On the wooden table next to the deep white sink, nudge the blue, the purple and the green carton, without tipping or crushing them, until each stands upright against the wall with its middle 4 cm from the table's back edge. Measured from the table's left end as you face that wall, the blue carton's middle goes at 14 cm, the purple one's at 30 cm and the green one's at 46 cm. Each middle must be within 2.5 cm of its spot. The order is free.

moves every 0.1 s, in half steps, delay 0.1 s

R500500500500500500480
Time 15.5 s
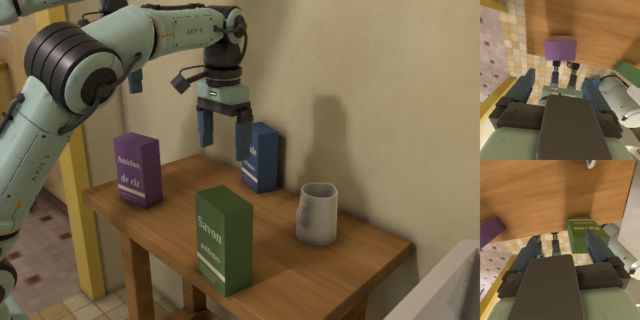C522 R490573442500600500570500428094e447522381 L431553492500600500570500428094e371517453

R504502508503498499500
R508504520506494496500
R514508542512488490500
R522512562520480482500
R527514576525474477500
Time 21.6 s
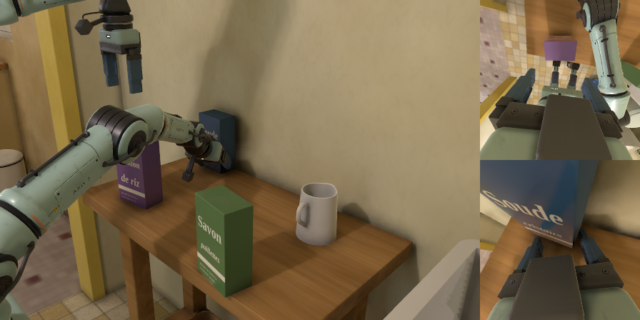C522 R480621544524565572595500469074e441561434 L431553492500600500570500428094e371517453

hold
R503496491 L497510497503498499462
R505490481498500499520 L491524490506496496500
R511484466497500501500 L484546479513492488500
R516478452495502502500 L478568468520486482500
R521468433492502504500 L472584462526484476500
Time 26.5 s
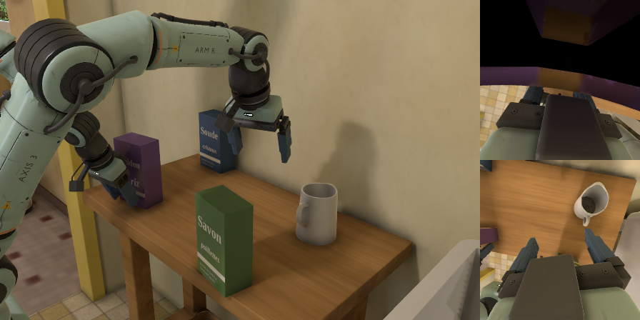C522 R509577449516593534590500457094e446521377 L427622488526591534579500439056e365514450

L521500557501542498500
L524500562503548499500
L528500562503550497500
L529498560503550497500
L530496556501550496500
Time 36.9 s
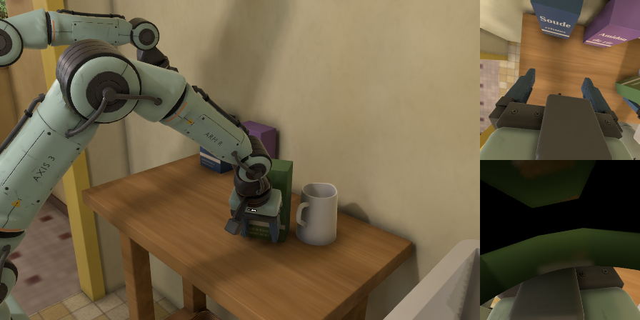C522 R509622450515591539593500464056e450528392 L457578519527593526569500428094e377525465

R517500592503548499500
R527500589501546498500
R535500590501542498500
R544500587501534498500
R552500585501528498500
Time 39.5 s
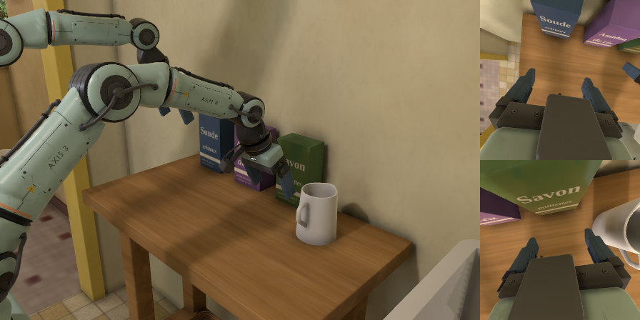C522 R516606476531590530570500428094e440532412 L457578520527593526569500428094e377525465

R463454456e471452453
R480474473e483474472
hold
hold
hold
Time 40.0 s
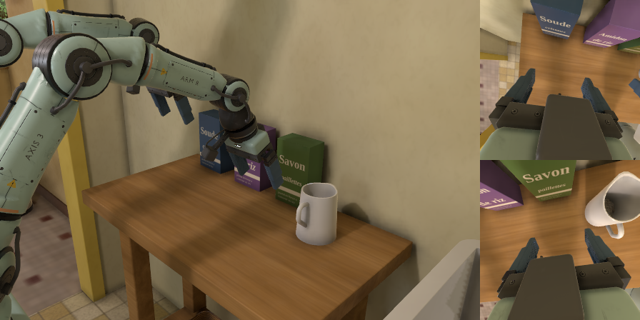C522 R510599469531591529570500428094e436525405 L457578519527593526569500428094e377525465

hold
hold
hold
hold
hold
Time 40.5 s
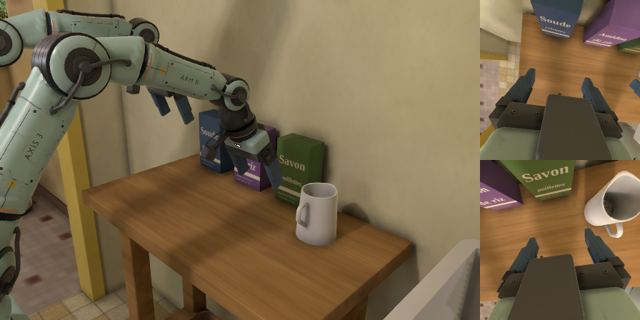C522 R510599468530591529570500428094e436525405 L457578520527593526569500428094e377525465

hold
hold
hold
hold
hold
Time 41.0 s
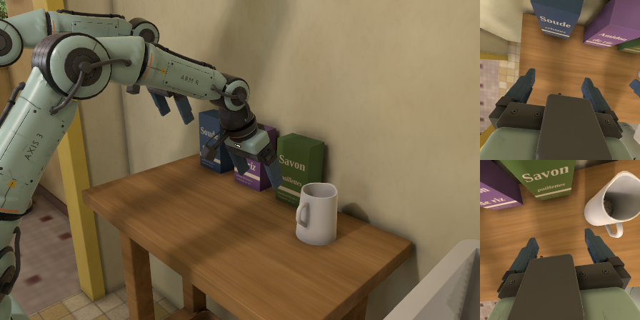C522 R510599468530591529570500428094e436525405 L457578520527593526569500428094e377525465

done
